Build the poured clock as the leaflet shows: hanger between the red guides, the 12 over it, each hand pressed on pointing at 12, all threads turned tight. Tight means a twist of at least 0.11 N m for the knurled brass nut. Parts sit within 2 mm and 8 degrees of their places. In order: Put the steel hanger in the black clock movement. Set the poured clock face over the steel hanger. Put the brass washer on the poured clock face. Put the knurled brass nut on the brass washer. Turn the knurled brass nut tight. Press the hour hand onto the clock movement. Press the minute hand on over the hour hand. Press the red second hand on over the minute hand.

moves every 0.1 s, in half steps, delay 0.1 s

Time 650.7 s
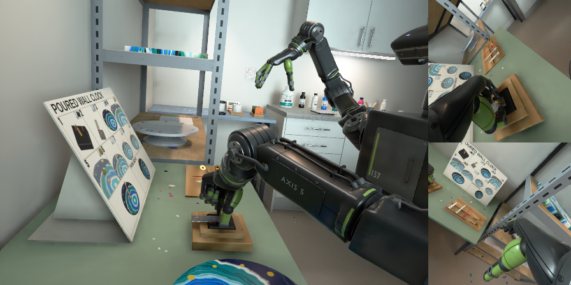C513 R558505510500600499400500492096t515488623i521606624m504606625r487607622l472604602e630508543 L511574390481598498513500401011t517472608i518437608m506455563r490457556l478458551e567538310

Lt500502500i500498500
Lt499505500i499495500
Lt499507500i499491500m500501503r500501502l500501501
Lt499504499m500501507r500503503l500501504
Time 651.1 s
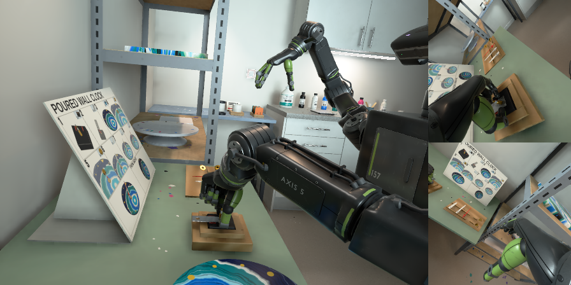C513 R558505510500600499400500492096t515488623i521606624m504606625r487607622l472604602e630508543 L511574390481598498513500401018t517476607i517432608m506455564r490457556l478459551e567538310

Lm500502507r500502506l500501503
Lt500500499m500500505r500501504l501501505
Lm500499505l501501504
Li500500499m500499504r500500502l501501504
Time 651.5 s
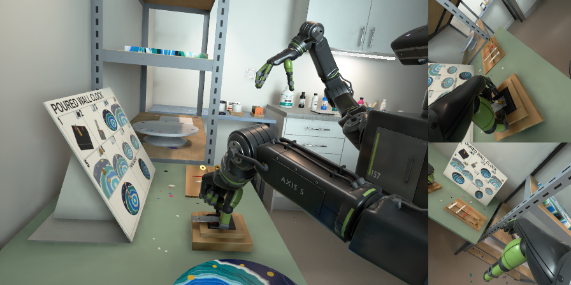C513 R558505510500600499400500492096t515488623i521606624m504606625r487607622l472604602e630508543 L511574390481598498513500401021t516478606i517428608m506456572r490460562l478461557e567538310

L499496498r500500502l500500502
L499494498r500500502
L501484498r500500502l500500501
L501470498r500500502
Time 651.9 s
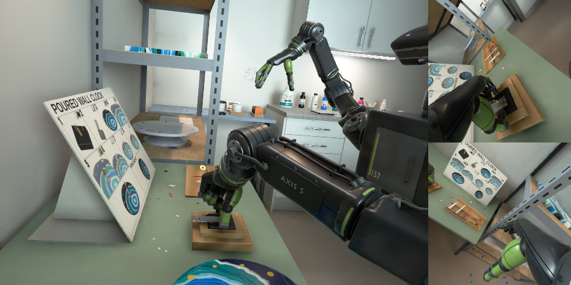C513 R558505510500600499400500492096t515488623i521606624m504606625r487607622l472604602e630508543 L511572390481598498513500401021t516478606i517428607m506456574r490460564l478461559e567537310

L501456498r500500502
L503442497
L508430491e498464499
L514420483e505456494
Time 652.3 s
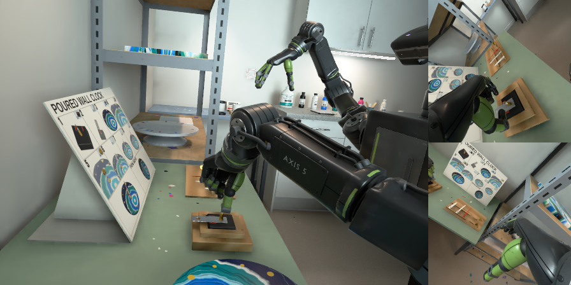C513 R558505510500600499400500492096t515488623i521606624m504606625r487607622l472604602e630508543 L512561390481598498513500401021t516478606i517428607m506456574r490460566l478461560e567532310

L518416478e508458491
L522418477e510462491
L519430480
R501498498 L514452485
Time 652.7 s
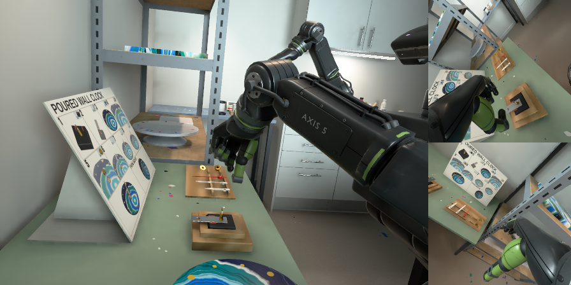C513 R558505510500600499400500492096t515488623i521606624m504606625r487607622l472604602e630508543 L516544385481598498513501401021t516478606i517428607m506456574r490460566l478461560e569524308

L508472491
L503488495
hold
hold
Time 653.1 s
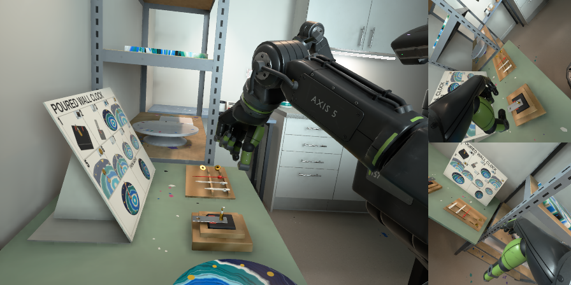C513 R558505510500600499400500492096t515488623i521606624m504606625r487607622l472604602e630508543 L517540385481598498513500401021t516478606i517428607m506456574r490460566l478461560e569522308

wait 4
L501500498
hold
hold
hold
Lt503483502i503506503m500503503r500502504l501501504
Lm499497508r499499508l501499506
Lt502487502i503506503m499497508r498499508l499499507
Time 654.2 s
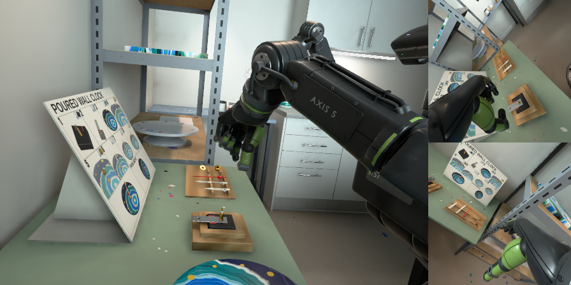C513 R558505510500600499400500492096t515488623i521606624m504606625r487607622l472604602e630508543 L517541385481598498513500401010t518469608i519431609m506458576r490461569l479462562e569522308

Lt500496502i502506502m499496508r499498508l498499507
Lt499500503i501506502m500496508r499497508l499498507
Lt498501504i500506502m500495508r500496508l499497507
Lt499502505i500506501m500494508r500496508l499496507
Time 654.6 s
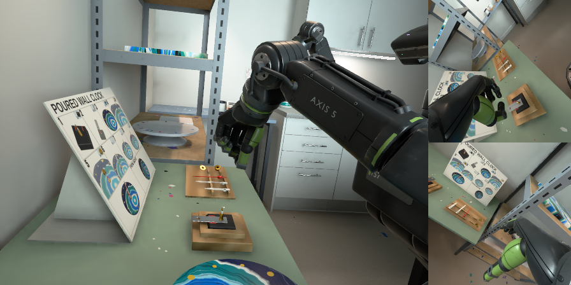C513 R558505510500600499400500492096t515488623i521606624m504606625r487607622l472604602e630508543 L517541385481598498513500401002t518462611i521439612m505452588r488458580l477459572e569522308

Lt499503506i500504502m500494508r500495508l499496507
Lt499504505i500501502m500494507r500494508l500495506
Lt499504505i500499503m500496506r500494507l500495506
Lt499503504i500497503m500497505r500493507l500494506
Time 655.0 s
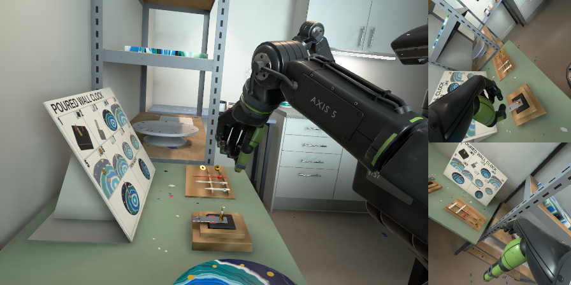C513 R558505510500600499400500492096t515488623i521606624m504606625r487607622l472604602e630508543 L517541385481598498513500401008t517466618i521443615m505444598r488451591l476454581e569522308

Lt499503503i500497503m500499504r500495506l500495505
Lt499503502i500497503m500499504r500497505l500497504
L504500499t499504503i500497503m500499504r500498504l500498504
L509500501503498495500t499504503i500497503m499499504r500498504l500499503
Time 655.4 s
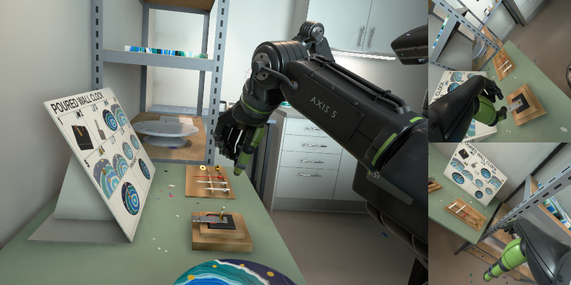C513 R558505510500600499400500492096t515488623i521606624m504606625r487607622l472604602e630508543 L517541385481598498513500401015t515470622i521439620m505442604r489445599l476448587e569522308

L515500508506496492500t500503501i500496502m499498504r500498504l500498503
L521502513509496489500t500501500i500496502m500498504r500498504l500498503
L526504517510496484500i500496502m500498504r500498504l500498503
L529502520513492481500i500497502m500498504r500498504l500499503
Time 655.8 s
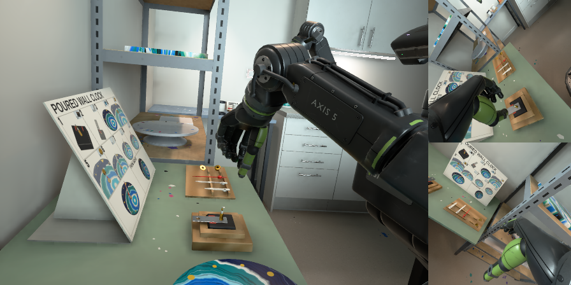C513 R558505510500600499400500492096t515488623i521606624m504606625r487607622l472604602e630508543 L520541387488599502516504401022t515474624i521434623m505440610r489442604l476446592e569524308

L528500523515488481500i500497502m500498504r499498504l500499503
L522498523518484482500i500497501m500498504r499498504l500498503
L505496524521476485500i500498501m500498504r500498504l500498503
L484492522523468493500m500497504r500498503l500497503
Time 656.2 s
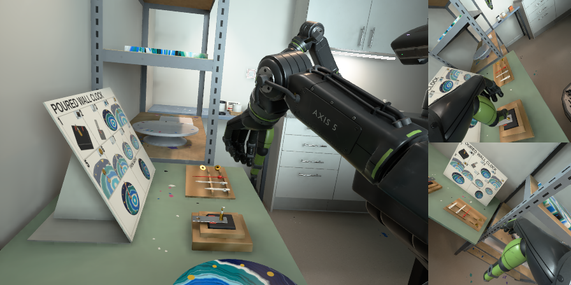C513 R558505510500600499400500492096t515488623i521606624m504606625r487607622l472604602e630508543 L526542393500599513527513404026t515474624i521430625m504437615r488440610l476444596e570526307

L461486516526462503500m500497504r500497503l500498503
L445478511526460511500m500497504r500497503l500497503
L435468505529460518500m500497503r500497503l499497503
L431456500530462524500m500497503r500497503l499497503
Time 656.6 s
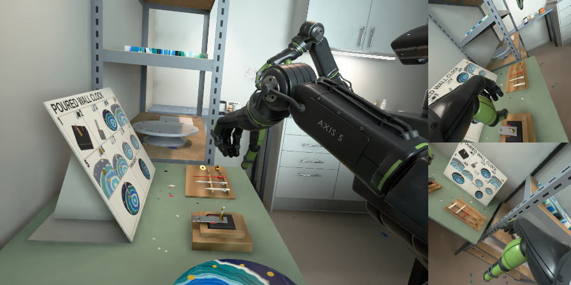C513 R558505510500600499400500492096t515488623i521606624m504606625r487607622l472604602e630508543 L516538397491595531551531420028t515474624i521429625m504433621r488436614l476440600e571528305

L434446497533466527500m500496503r500497503l499497502e511498488
L444436494538472530500m500496503r500497503l500497502e514494485
L456428493540478534500r500497503l500497502e514498485
L471422494541486538500r500497503l500497502e514502485
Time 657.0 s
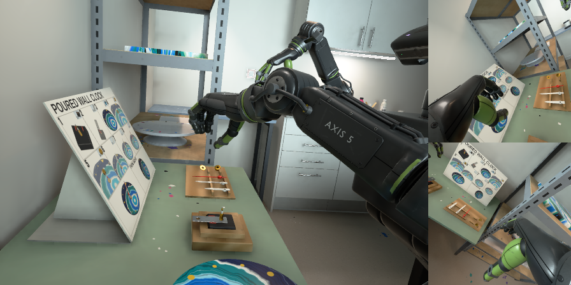C513 R558505510500600499400500492096t515488623i521606624m504606625r487607622l472604602e630508543 L502525398464579549557560445030t515474624i521429625m504428625r488432618l475436603e574528302

L489418497541496538500r500496503l500497502e514504485
L510418499541508538500l499497502e513502488
L532424503536518537500l499497502e516502485
L555434508530528537500l499497502e514504485
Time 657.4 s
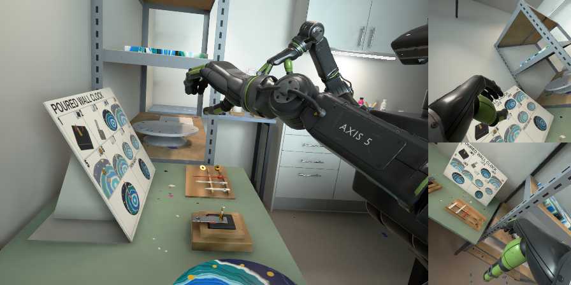C513 R558505510500600499400500492096t515488623i521606624m504606625r487607622l472604602e630508543 L500507399447549569537587467031t515474624i521429625m504427625r488427622l474432606e577528299

L576450515523538535500l500496501e512500490
L597470523512548532500l500496501e512494490
L611494529500556527500l499496501e508488493
L621520534487562525500l499497501e504476499
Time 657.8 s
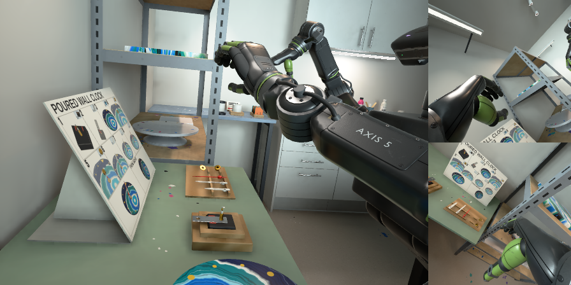C513 R558505510500600499400500492096t515488623i521606624m504606625r487607622l472604602e630508543 L518497404461527588505596472031t515474624i521429625m504427625r488427622l474427608e580527297

L624550531471566521500l499497501e501462504
L623574519457568515500l500497501e499452509
L615594500443566511500e497450511
L603608475431562506500e498450513
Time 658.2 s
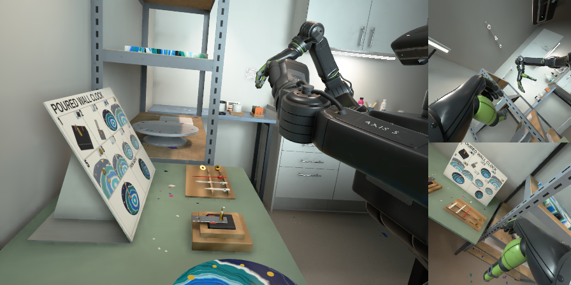C513 R558505510500600499400500492096t515488623i521606624m504606625r487607622l472604602e630508543 L546511409500547588475585455031t515474624i521429625m504427625r488427622l473422609e580518298

L588616446421556501500e502444514
L571614418411548498500e507438515
L556600395403540496500e508430520
L539584381394530497500e507420531
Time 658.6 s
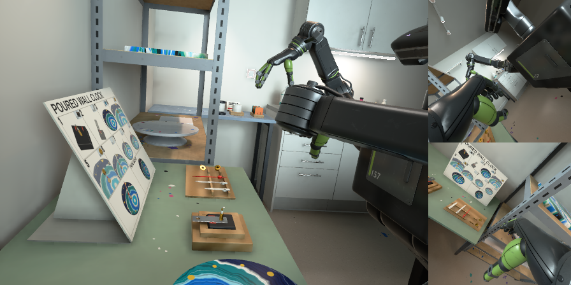C513 R558505510500600499400500492096t515488623i521606624m504606625r487607622l472604602e630508542 L565537395527587541451549428031t515474624i521429625m504427625r488427622l473422610e581506301

L519566383391522506500e502420541
L496548403401516520500e494434548
L476534428418512531500e489452545
L465524446432512537500e486464544
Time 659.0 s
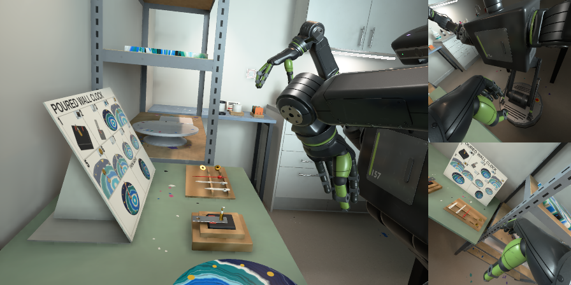C513 R558505510500600499400500492096t515488623i521606624m504606625r487607622l472604602e630508543 L567551370520592468440486421031t515474624i521429625m504427625r488427622l473422610e581493309

L459514456443512538500e486470542
L455506463449510539500e486476538
L453496468454510541500e488478535
L453490477460508541500e490480535
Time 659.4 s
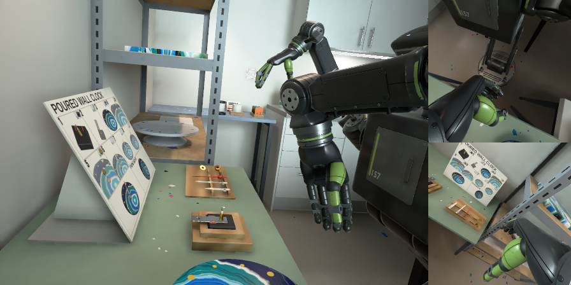C513 R558505510500600499400500492096t515488623i521606624m504606625r487607622l472604602e630508542 L557553359494573431446440441031t515474624i521429625m504427625r488427622l473422610e578488317

L455484482466508540500e491482532
L459482488469508537500e492484530
L462478491473508535500e494486529
L465478494476506532500e495488525
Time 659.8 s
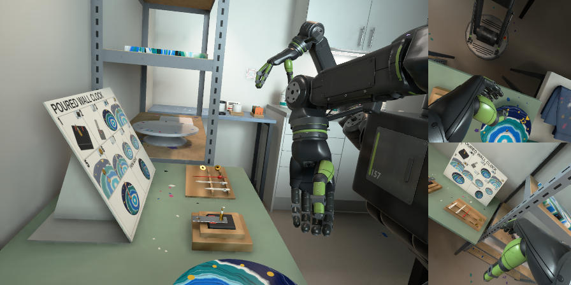C513 R558505510500600499400500492096t515488623i521606624m504606625r487607622l472604602e630508543 L546549355473548417465414462031t515474624i521429625m504427625r488427622l473422610e576485323

L470478497482506529500e496490522
L475480499484506524500e498490520
L479482500487504521500e496492516
L484484501491504517500e497494511
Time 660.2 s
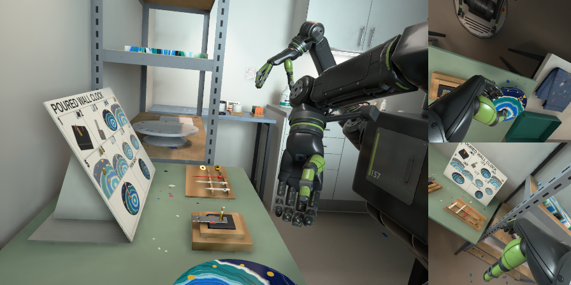C513 R558505510500600499400500492096t515488623i521606624m504606625r487607622l472604602e630507542 L540543354462529412482405476031t515474624i521429625m504427625r488427622l473422610e576483327

L487488500493504512500
L494492500496502507500
L498496499497500505500
hold
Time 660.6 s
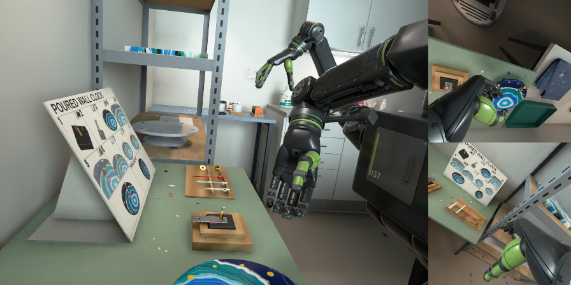C513 R558505510500600499400500492096t515488623i521606624m504606625r487607622l472604602e630508542 L537541355458522412490403480031t515474624i521429625m504427625r488427622l473422610e576482328

hold
L499512498
L499528498
L500550500502502499500
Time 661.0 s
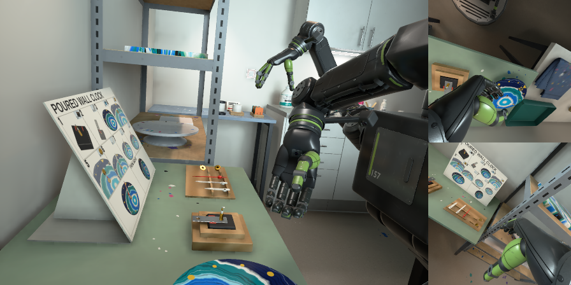C513 R558505510500600499400500492096t515488623i521606624m504606625r487607622l472604602e630508542 L537543355458521412491402480031t515474624i521429625m504427625r488427622l473422610e574483329

L500568500
L499574498
L499572496
L498562494
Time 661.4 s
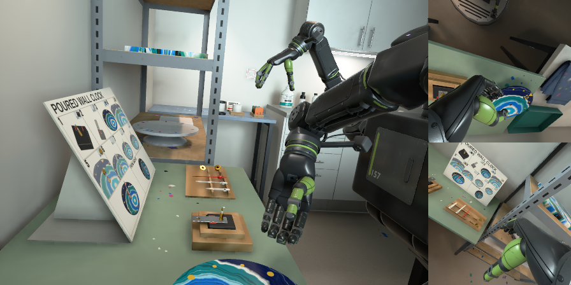C513 R558505510500600499400500492096t515488623i521606624m504606625r487607622l472604602e630508542 L537557355457522412491402480031t515474624i521429625m504427625r488427622l473422610e568490330

L498550494
L499536496
L499522496
L499510496
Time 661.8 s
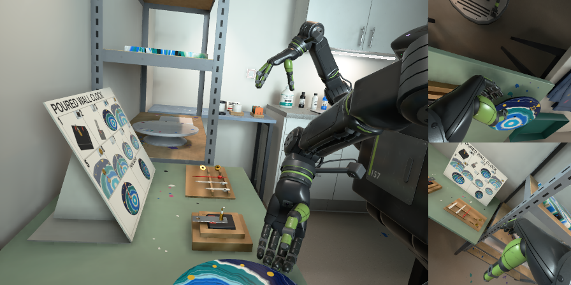C513 R558505510500600499400500492096t515488623i521606624m504606625r487607622l472604602e630508542 L536567354457522412490403480031t515474624i521429625m504427625r488427622l473422610e565495331

hold
hold
hold
L496498495
L492498488
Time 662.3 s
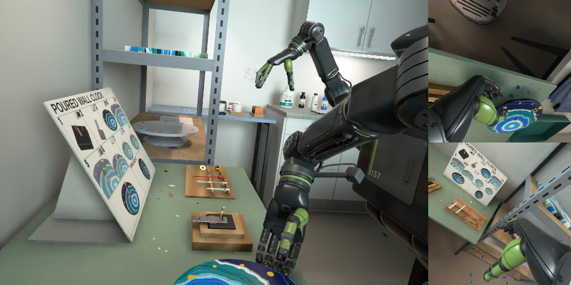C513 R558505510500600499400500492096t515488623i521606624m504606625r487607622l472604602e630508542 L536568354457522412490403480031t515474624i521429625m504427625r488427622l473422610e565495331

L485498477
L478500469
L475500466
L477500467
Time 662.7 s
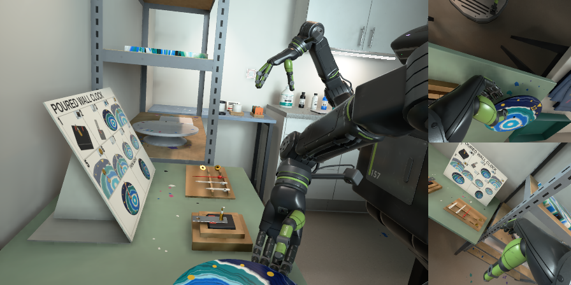C513 R558505510500600499400500492096t515488623i521606624m504606625r487607622l472604602e630508542 L532568349457522412491403480031t515474624i521429625m504427625r488427622l473422610e567496326

L484498474
L490498482
L495498491
hold
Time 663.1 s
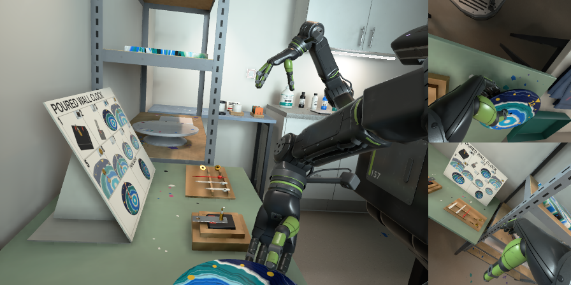C513 R558505510500600499400500492096t515488623i521606624m504606625r487607622l472604602e630508543 L529568344457522412490403480031t515474624i521429625m504427625r488427622l473422610e568496324

hold
hold
Lt499492500i500504500m500504500r500501500l500502500
Lt502481495
Lt502481494i500504500
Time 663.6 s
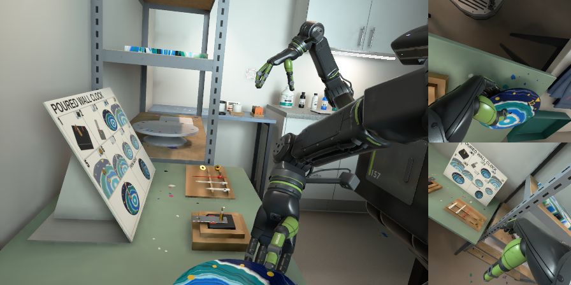C513 R558505510500600499400500492096t515488623i521606624m504606625r487607622l472604602e630508543 L529568344457522412491403480024t514469624i521431626m504430625r488428622l473423610e568496323

Lt503481493i500505500
Lt503484493
Lt503486494
Lt504485491i500504499
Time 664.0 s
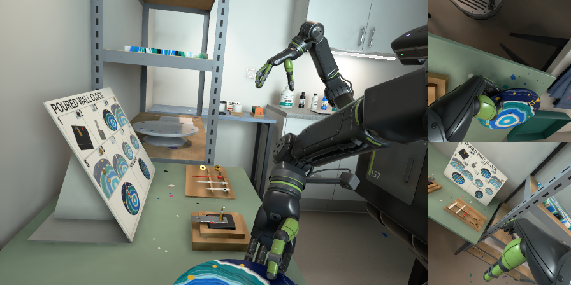C513 R558505510500600499400500492096t515488623i521606624m504606625r487607622l472604602e630508543 L529568344457522412491403480000t518448617i521434626m504431625r488428622l473424610e568496323

Lt504484489i500508498
Lt504484488m499501500
Li499509498
Lt502487491m499503500
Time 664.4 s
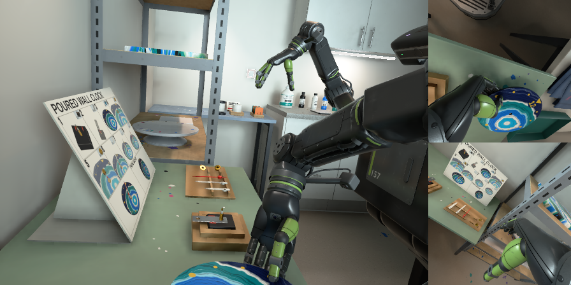C513 R558505510500600499400500492096t515488623i521606624m504606625r487607622l472604602e630508542 L529568344457522412491403480000t520441613i522431626m504430625r488428622l473424610e568496323

Lt501489492i499508498m500505500
hold
L499498498
L499494498
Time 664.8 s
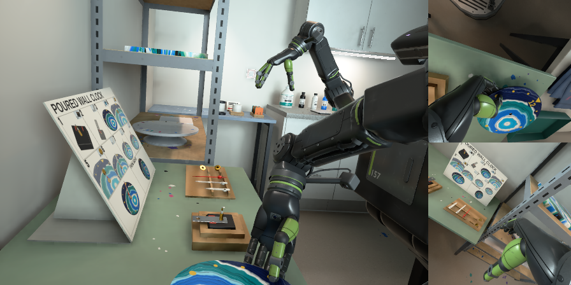C513 R558505510500600499400500492096t515488623i521606624m504606625r487607622l472604602e630508543 L529568344457522412491403480000t520441613i521430626m503431627r488428622l473424610e568496323

L502484499e507486502
L502476499
L502470499t502490492m501501498
L499466498m502500499
